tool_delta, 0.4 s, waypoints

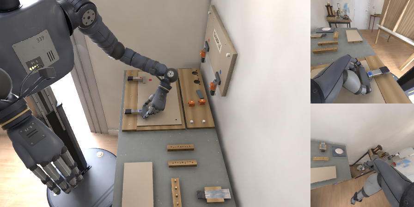R -220 481 272, 0 100 0, 77 0 -63, 96, tips 15 -12 123, 21 106 124, 4 106 125, -13 107 122, -28 104 102. L -62 885 798, -64 76 -3, -4 0 100, 43, tips 16 -6 125, 15 -85 126, 7 -43 69, -10 -41 60, -21 -40 54. Base. Camera 1783, -1 72 69, 100 1 0

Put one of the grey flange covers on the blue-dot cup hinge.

R500500500 L511490489500477500508t500505499i500493499m500500504r500500504l500500504
